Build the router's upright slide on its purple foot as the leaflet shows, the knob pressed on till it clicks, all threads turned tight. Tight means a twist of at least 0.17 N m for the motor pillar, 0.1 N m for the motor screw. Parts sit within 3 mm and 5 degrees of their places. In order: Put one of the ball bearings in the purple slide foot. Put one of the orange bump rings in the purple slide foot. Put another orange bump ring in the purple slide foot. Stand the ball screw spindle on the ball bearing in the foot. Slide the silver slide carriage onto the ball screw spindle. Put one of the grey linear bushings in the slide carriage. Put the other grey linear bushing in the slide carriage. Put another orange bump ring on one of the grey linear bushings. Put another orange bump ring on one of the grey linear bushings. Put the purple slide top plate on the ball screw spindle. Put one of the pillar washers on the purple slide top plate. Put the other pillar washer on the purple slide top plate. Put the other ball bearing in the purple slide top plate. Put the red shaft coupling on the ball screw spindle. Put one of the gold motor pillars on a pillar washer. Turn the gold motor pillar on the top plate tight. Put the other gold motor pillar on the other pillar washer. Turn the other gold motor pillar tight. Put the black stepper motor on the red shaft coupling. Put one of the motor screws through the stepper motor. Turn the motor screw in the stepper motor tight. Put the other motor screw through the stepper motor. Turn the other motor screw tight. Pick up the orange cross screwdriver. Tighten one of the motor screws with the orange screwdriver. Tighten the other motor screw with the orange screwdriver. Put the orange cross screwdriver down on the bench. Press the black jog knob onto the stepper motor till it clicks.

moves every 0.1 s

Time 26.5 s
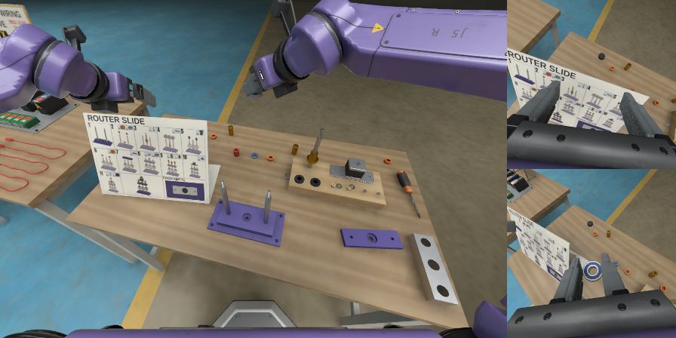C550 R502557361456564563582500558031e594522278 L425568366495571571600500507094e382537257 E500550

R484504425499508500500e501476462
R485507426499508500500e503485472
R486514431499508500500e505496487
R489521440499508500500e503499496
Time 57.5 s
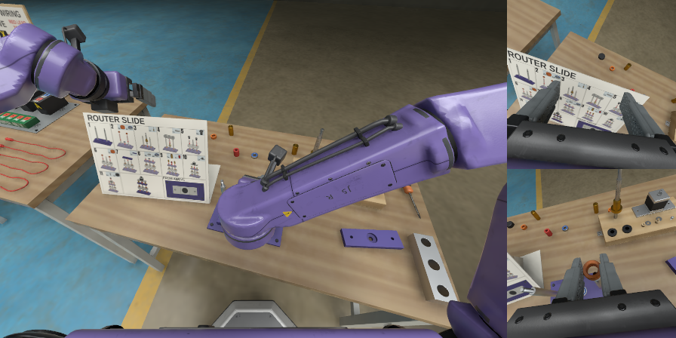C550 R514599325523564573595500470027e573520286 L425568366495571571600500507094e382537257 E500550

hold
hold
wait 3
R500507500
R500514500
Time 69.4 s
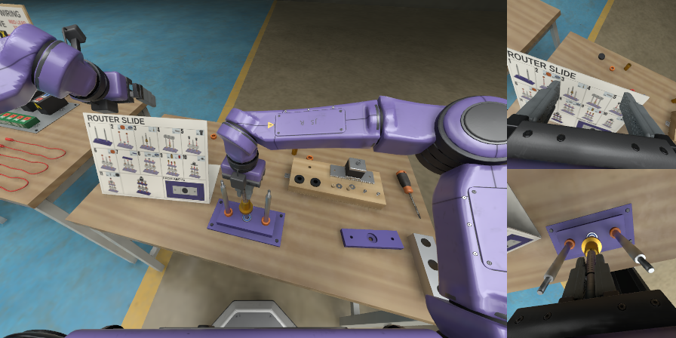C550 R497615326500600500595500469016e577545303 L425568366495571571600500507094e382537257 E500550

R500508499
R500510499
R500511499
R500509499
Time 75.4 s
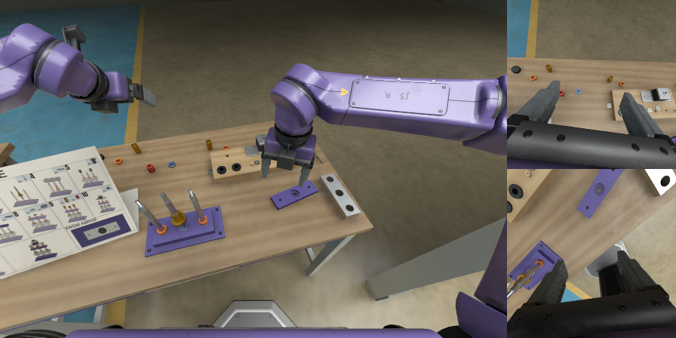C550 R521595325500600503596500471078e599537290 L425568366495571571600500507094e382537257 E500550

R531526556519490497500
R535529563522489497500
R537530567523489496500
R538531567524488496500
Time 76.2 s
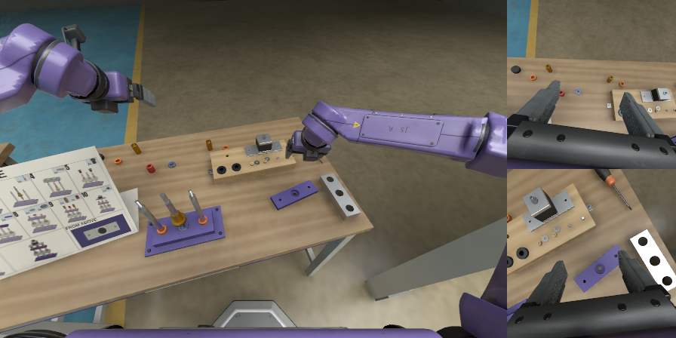C550 R542612360502590544600502493080e609548289 L425568366495571571600500507094e382537257 E500550

R548532515526487500500
R550532498526487501500
R552533481525487502500
R552533470524488503500
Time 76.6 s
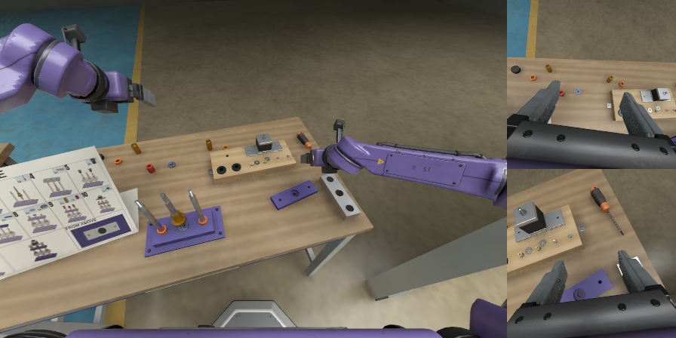C550 R556622366495575565600502506080e624559277 L425568366495571571600500507094e382537257 E500550

R552533463523488503500
R551532460523488504500
R548531461522489503500
R543530464519490503500
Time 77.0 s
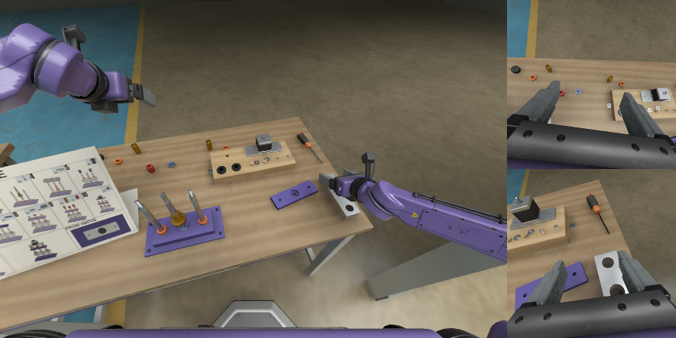C550 R573633355482555582598502520080e636575251 L425568366495571571600500507094e382537257 E500550

R532528471515492502500
R522524480510494501500
R512517488
hold
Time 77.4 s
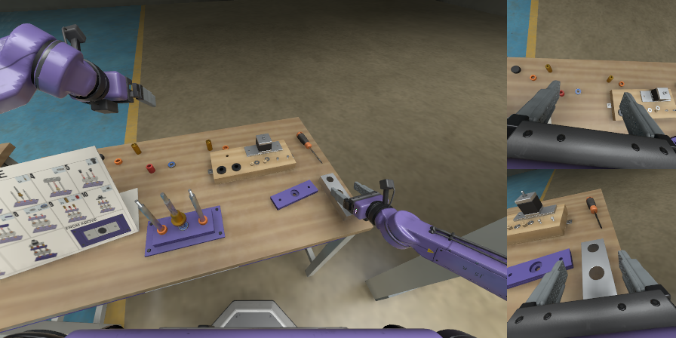C550 R582640347475543587596500527080e637581236 L425568366495571571600500507094e382537257 E500550

hold
hold
hold
hold
R500506501
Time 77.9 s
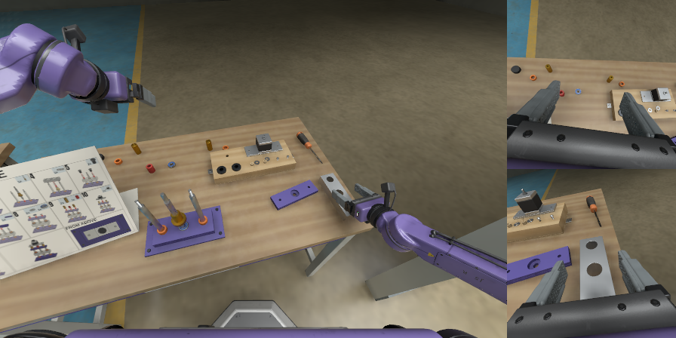C550 R583641347475542587596500528080e637581235 L425568366495571571600500507094e382537257 E500550

R500512501
R500518501
R500520501
R501520501
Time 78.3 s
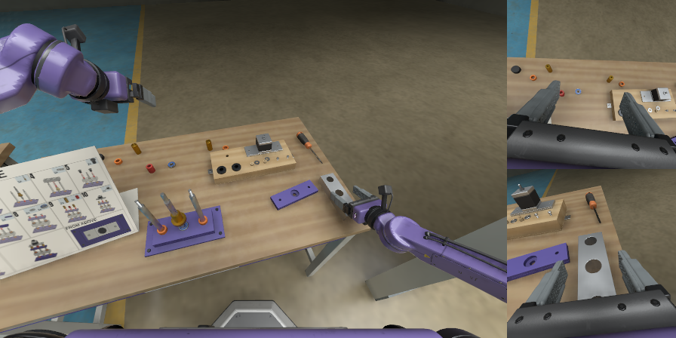C550 R583645347475542587596500528080e637581238 L425568366495571571600500507094e382537257 E500550

R500517500
R500512500
hold
hold
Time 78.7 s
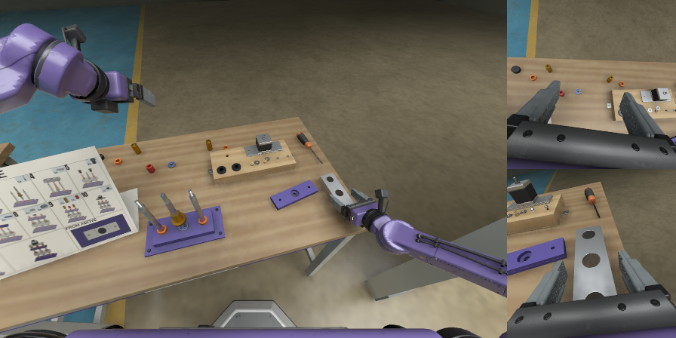C550 R583649347475542587596500528080e637579243 L425568366495571571600500507094e382537257 E500550

R500501500500500500460
R500500500500500500460
R500500500500500500460
hold
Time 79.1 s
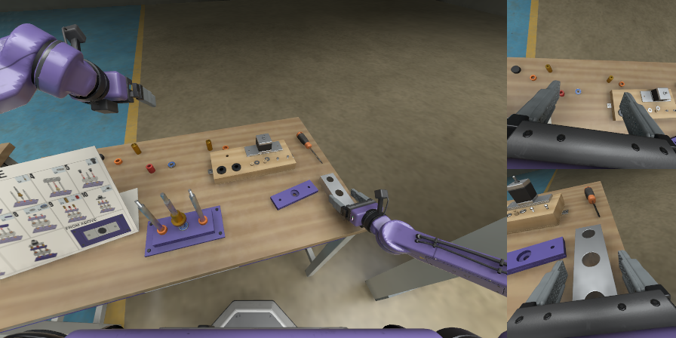C550 R583650347475542587596500528068e637579243 L425568366495571571600500507094e382537257 E500550

hold
R500500500500501500460
R500500500500500500490
R500500500500500500490
R500500500500500500490
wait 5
R501493500
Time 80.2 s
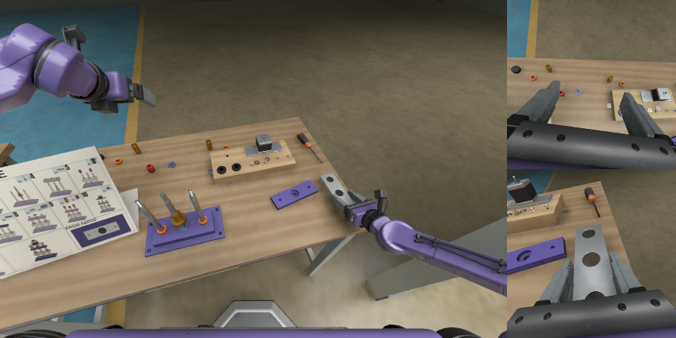C550 R582650347475542587596500528056e637579243 L425568366495571571600500507094e382537257 E500550

R500485500
R500478500
R499473500
R500476498
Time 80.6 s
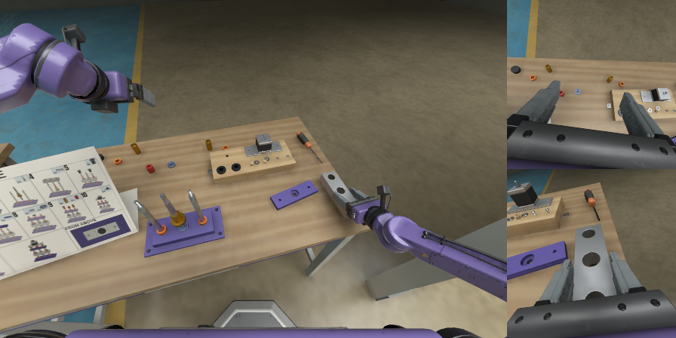C550 R582646347475544586596500527056e636581238 L425568366495571571600500507094e381537257 E500550

hold
R500490499
hold
hold
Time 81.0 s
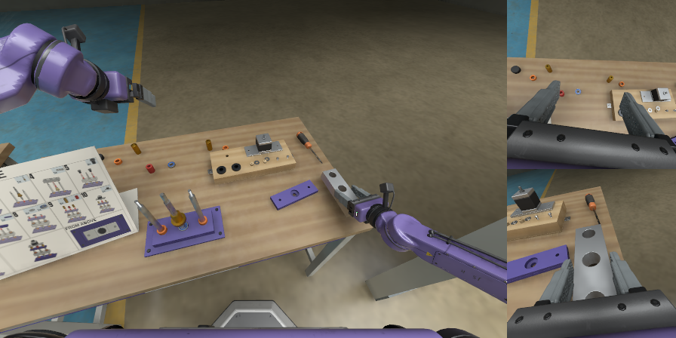C550 R583643347475543587596500528056e636581236 L425568366495571571600500507094e382537257 E500550

hold
R493493498501498500500
R485488496501495500500
R470478494501490500500
R457469491502486501500
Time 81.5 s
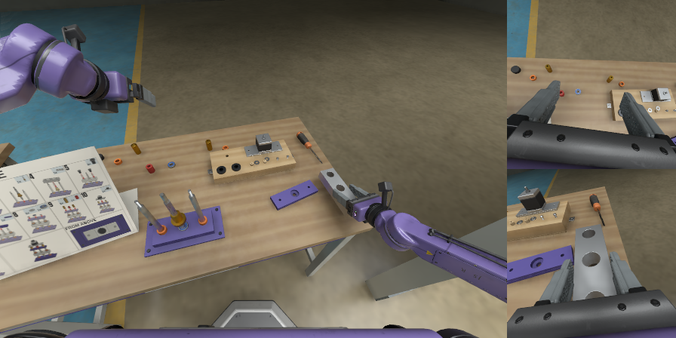C550 R579641346472543586595500531056e636581236 L425568366495571571600500507094e382537257 E500550

R445461489502483501500
R438457488502480501500
R435454487502479500500
R434453486502478500500
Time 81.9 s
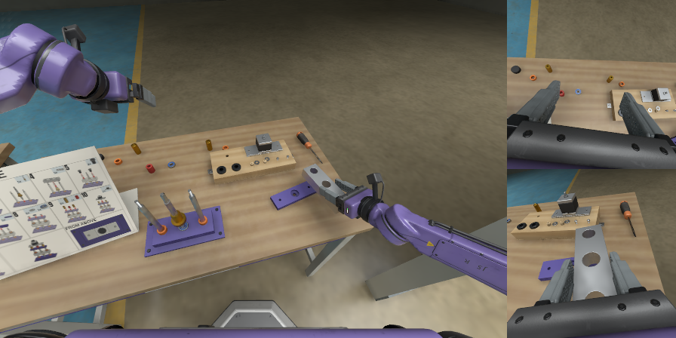C550 R562630344456543579587500548056e637579239 L425568366495571571600500507094e382537257 E500550

R434453485502478500500
R434453485502478501500
R434453485502478501500
R434453485502478501500
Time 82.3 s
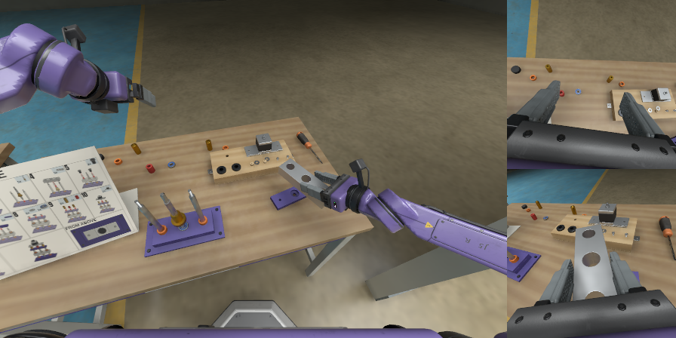C550 R542617340440543567574500567056e636575247 L425568366495571571600500507094e382537257 E500550

R434453485502478500500
R434455485502478500500
R433458485501478500500
R432461484501478501500
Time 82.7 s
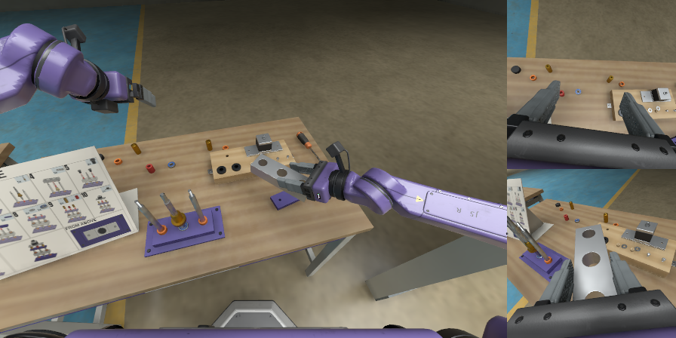C550 R522604335426543552557499582056e633568261 L425568366495571571600500507094e382537257 E500550

R431465484501478501500e469469553
R429469484501478501500e464475554
R428474484501478501500e459480554
R427477484501479501500e454488554
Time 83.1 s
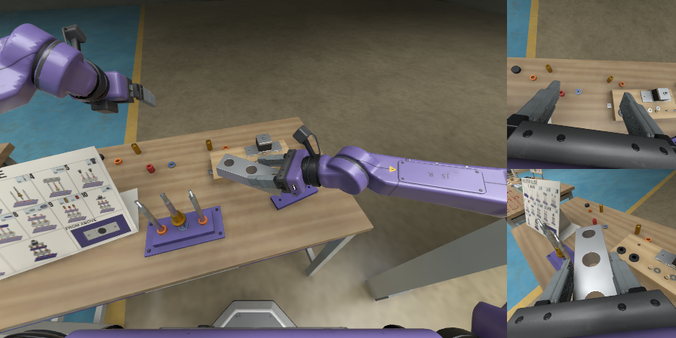C550 R501595331416543533536499593056e623559278 L425568366495571571600500507094e382537257 E500550

R426478484501479501500e453496552
R426479484501479501500e448505551
R426479483501479502500e445511548
R427480483500479502500e440515545
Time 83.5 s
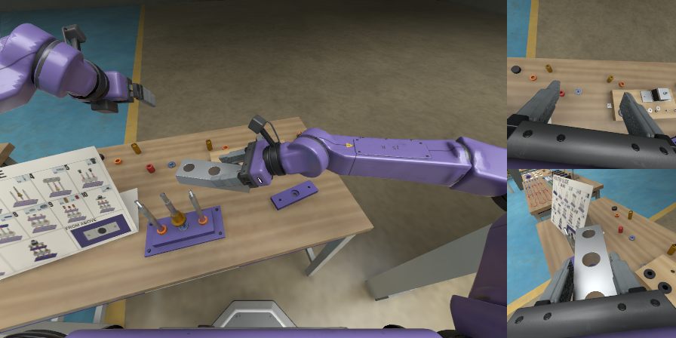C550 R479589326411544513514498599056e608558294 L425568366495571571600500507094e382537257 E500550

R427482484500478502500e436519541
R429486484500478501500
R437496486500479502500
R448506488500481502500
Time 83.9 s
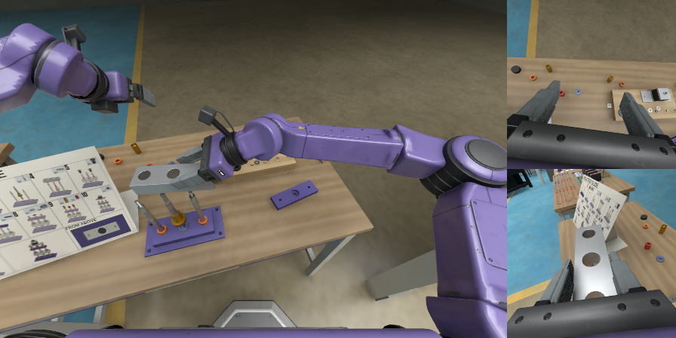C550 R457585320410544492491499600056e589564305 L425568366495571571600500507094e382537257 E500550

R466515492500485502500
R481518495500489502500
R492515498
R497509499500497501500
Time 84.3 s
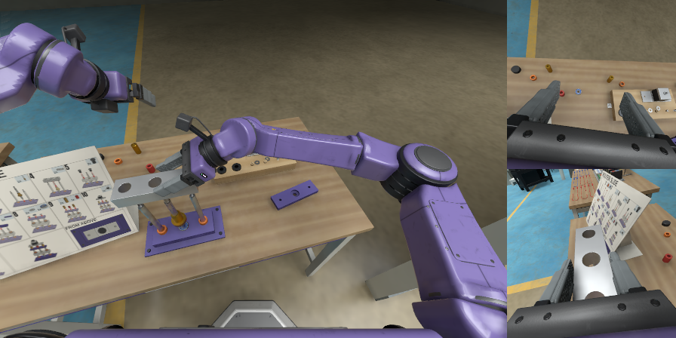C550 R449590318412543479477499597056e578572309 L425568366495571571600500507094e382536257 E500550

hold
R500500500
hold
hold
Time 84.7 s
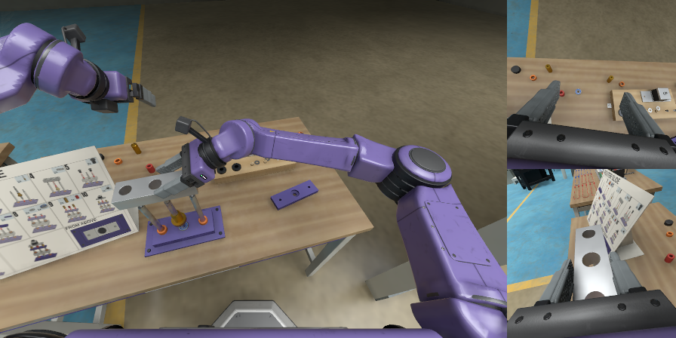C550 R448591318412543479476498597056e578573309 L425568366495571571600500507094e382537257 E500550

R501501501498500501500
R501504501
R501507501
R501508501
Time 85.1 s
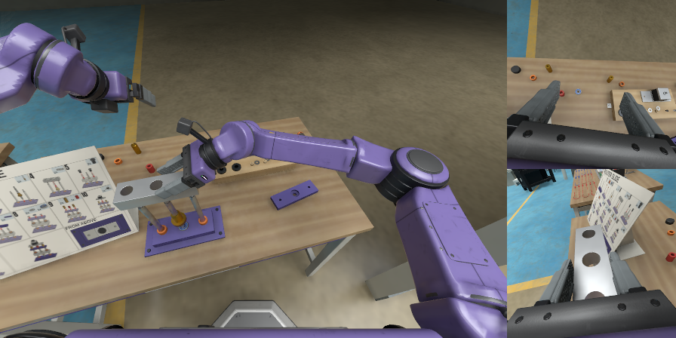C550 R448593319412543478476500597056e577574309 L425568366495571571600500507094e382537257 E500550

R501512500499500501500
R501516500
R501519499
R501519499
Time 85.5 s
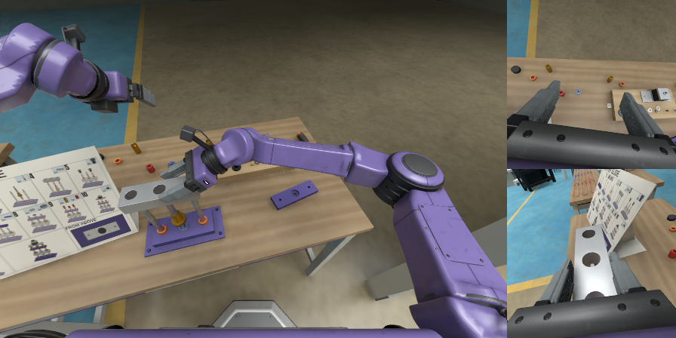C550 R448598319412542478476501597056e578577309 L425568366495571571600500507094e382537257 E500550

R501515499
R501512499
R501512499
R501515499
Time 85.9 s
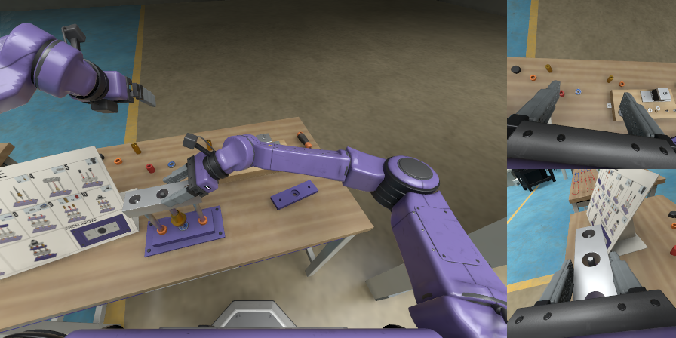C550 R448603319412542478476501597056e578579309 L425568366495571571600500507094e382537257 E500550

R501525499
R500534499
R500537499
R500535499e499519497
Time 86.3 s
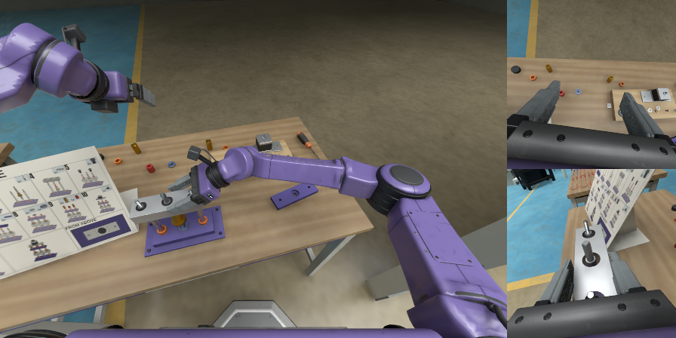C550 R448613319412542478476501597056e577585308 L425568366495571571600500507094e382537257 E500550

R501526499
R501519499
R501512499
R501511499
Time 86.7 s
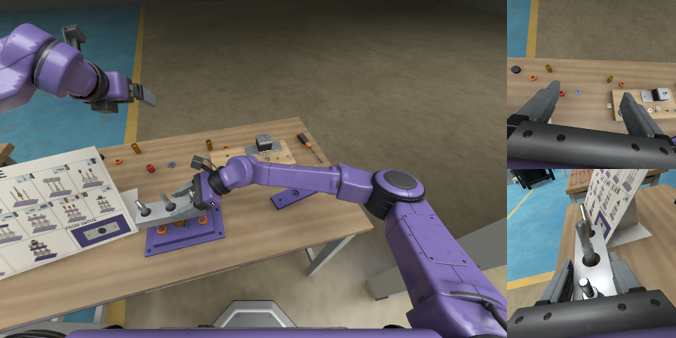C550 R448620319412542478476501597056e577588308 L425568366495571571600500507094e382537257 E500550

R501516499
R501521499
R501522499
R501518500
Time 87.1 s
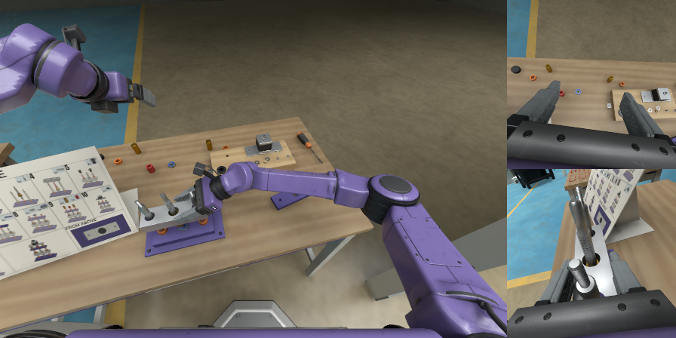C550 R448626319412542478475501597056e576592307 L425568366495571571600500507094e382537257 E500550

R501511500
hold
hold
hold
R500498499
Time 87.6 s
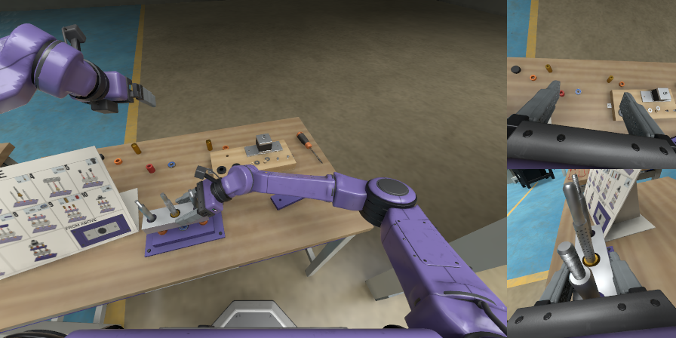C550 R448628319412542478476501597056e576594307 L425568366495571571600500507094e382537257 E500550

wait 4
R500497498
hold
hold
hold
R500499499500499500515
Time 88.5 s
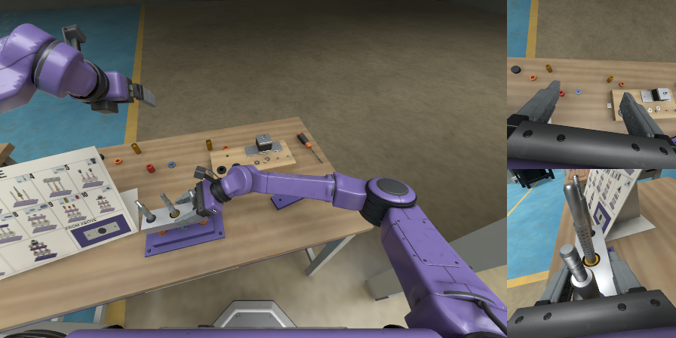C550 R448628318412542478476501597056e576594307 L425568366495571571600500507094e382537257 E500550

hold
hold
hold
R501500500
